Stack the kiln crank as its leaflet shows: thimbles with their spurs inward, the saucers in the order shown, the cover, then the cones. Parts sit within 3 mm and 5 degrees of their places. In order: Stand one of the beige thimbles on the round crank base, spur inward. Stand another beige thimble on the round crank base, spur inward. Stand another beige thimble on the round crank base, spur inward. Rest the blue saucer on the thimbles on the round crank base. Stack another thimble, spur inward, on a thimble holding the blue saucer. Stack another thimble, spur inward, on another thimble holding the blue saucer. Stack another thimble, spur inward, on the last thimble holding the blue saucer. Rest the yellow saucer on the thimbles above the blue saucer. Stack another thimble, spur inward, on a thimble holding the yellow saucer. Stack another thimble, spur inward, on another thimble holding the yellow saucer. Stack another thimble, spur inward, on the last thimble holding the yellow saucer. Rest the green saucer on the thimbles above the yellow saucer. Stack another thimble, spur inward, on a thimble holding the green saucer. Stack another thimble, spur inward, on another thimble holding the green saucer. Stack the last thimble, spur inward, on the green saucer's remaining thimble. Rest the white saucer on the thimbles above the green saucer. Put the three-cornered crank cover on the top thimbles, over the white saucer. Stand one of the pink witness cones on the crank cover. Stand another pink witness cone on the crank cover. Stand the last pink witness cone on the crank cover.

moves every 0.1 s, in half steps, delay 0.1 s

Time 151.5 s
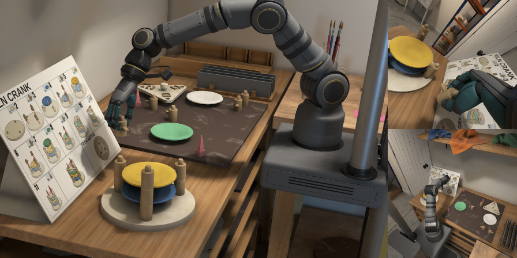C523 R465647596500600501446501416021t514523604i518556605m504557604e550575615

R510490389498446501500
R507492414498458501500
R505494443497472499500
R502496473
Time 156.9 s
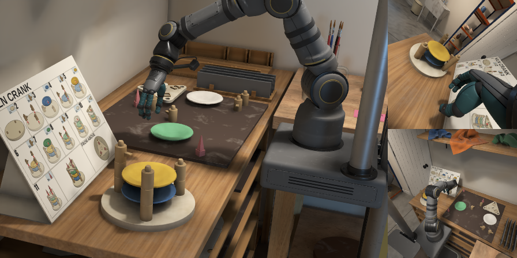C523 R483647622499600500450499414038t512514604i517565605m504565605e561566623

R523522626501528497500
R522524629500528500500
R521524628500528500500
R522524629500528500500e480518533
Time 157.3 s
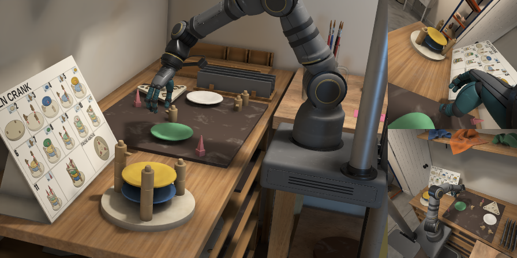C523 R487651645499600500436499423038t512514604i517565605m504565605e560566630

R521524628502528499500e476522533
R521522628502528499500
R521522628502528499500
R521522628500528500500
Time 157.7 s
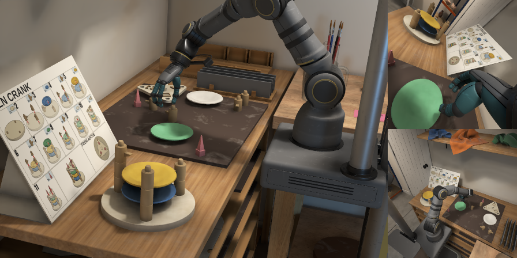C523 R491655667500600500423500436038t512514604i517565605m504565605e556570636

R521522623500528500500
R517520613501526502500
R515516587501520502500
R509510558501512502500
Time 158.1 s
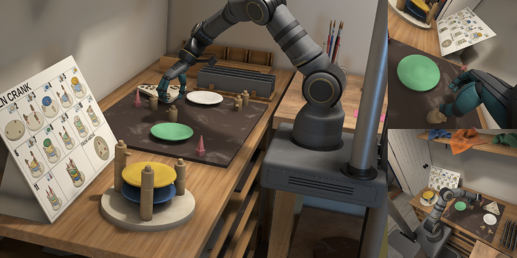C523 R495659689500600500414500449038t512514604i517565605m504565605e553575645

R506506529500506500500
hold
hold
hold
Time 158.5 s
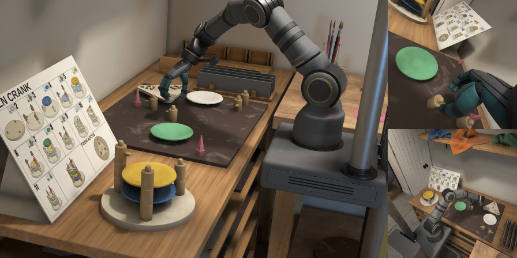C523 R496660694500600499412499453038t512514604i517565605m504565605e552578649

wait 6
R499500498
hold
hold
hold
R498522501502500499500e490510499
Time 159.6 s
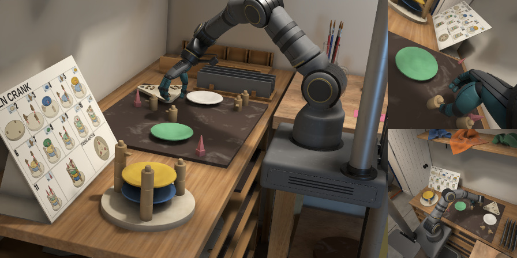C523 R496660694500600500412500453038t512514604i517565605m504565605e552578649

R498544501e483520503
R498564501e478528511
R500566500e482528513
R501554502
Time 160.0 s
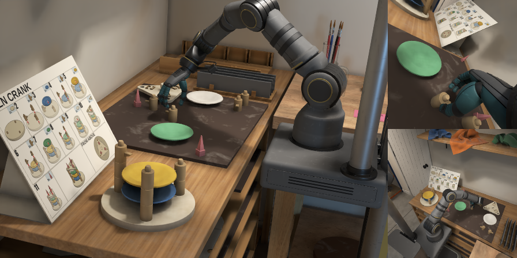C523 R495670694500600500412500453038t512514604i517565605m504565605e549582650

R501536502
hold
hold
R500500500
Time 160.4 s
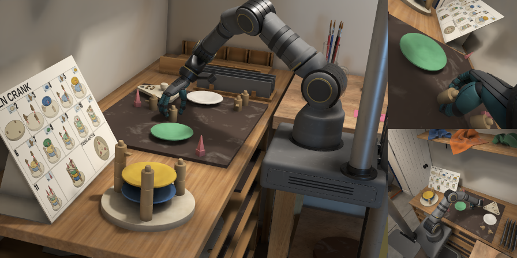C523 R495674694500600500412500453038t512514604i517565605m504565605e548584652

Rt500503500i500498500m500498500
Rt500508500i500492500m500492500
Rt500512500i500489500m500489500
Rt500511500i500488500m500489500
Rt500503500i500499500m500498500
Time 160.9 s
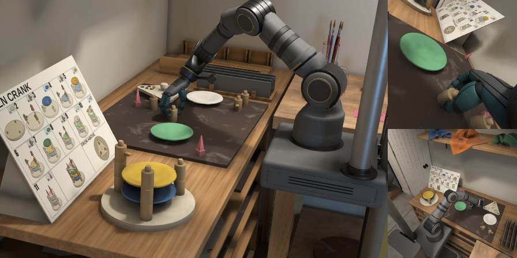C523 R495674694500600500412500453023t512521604i517557605m504557605e548584652

Rt501504499i500498499m500502500
R500500500t501511496i500494497m500500498
Rt502514495i500491497m500498498
Rt501513496m500496498
Rt501514496i499488497m500494499
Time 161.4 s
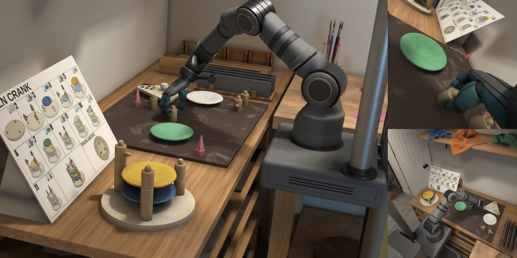C523 R495674694500600500412500453022t513523604i518557605m503558604e548584652

hold
hold
hold
R500472500
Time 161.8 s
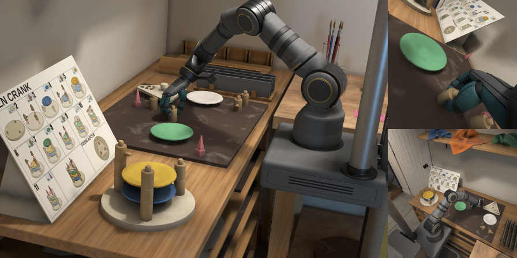C523 R495674694500600500412500453021t512523604i518556605m503556605e548584652

R501444497
R501418490500498500500
R503410477500494500500
R504422449500484500500
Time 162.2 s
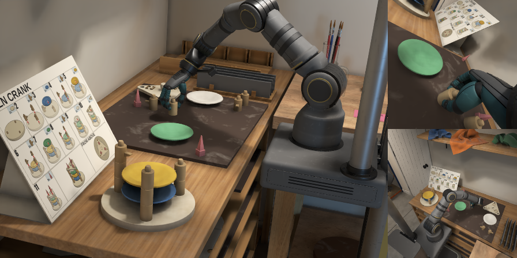C523 R495667693500600500412500452021t512523604i518556605m503556605e550580650

R506444417500474500500
R506466391499466498500
R507478376499462498500e526462447
R507484369499460498500e527466448
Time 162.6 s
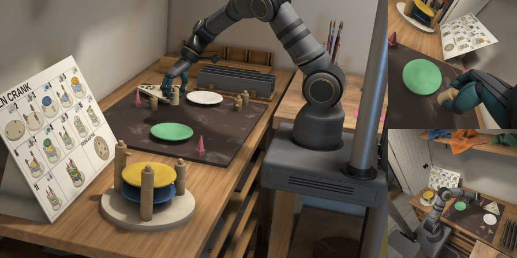C523 R496655678500600501421500439021t512523604i518556605m503556605e557570640

R508488367498460501500e529470452
R508488367498460501500
R508488367499460498500
R508486367499460498500
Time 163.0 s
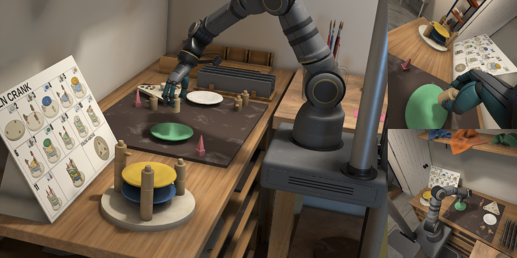C523 R498653657499600501435500424021t512523604i518556605m503556605e562566633

R508486367499460498500
R509486368500460500500
R507486369500460500500
R507486369499460498500
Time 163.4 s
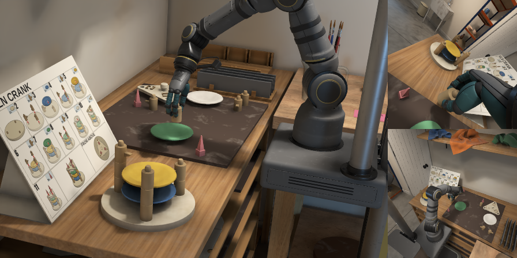C523 R499650631500600501459501409021t512523604i518556605m503556605e568562627

R507486369499460498500
R509486368497460499500
R509486368498460501500
R509486368498460501500
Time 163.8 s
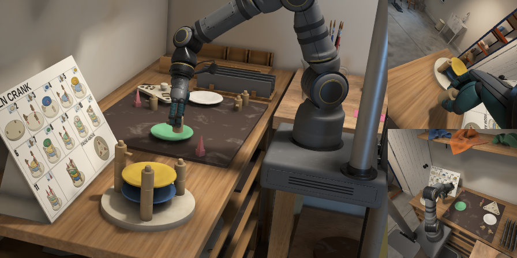C523 R501648610500600501480501402021t512523604i518556605m503556605e569561623

R507486369500460500500
R508488374500462500500
R507490384500466500500e479514461
R506490413498474501500e483514468
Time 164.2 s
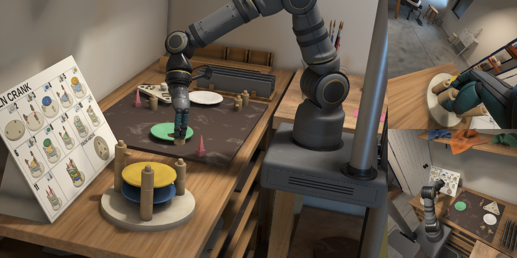C523 R502646586500600501504501400021t512523604i518556605m503556605e567563618

R504492441497482499500e488510477
R501496471
R501498490
hold
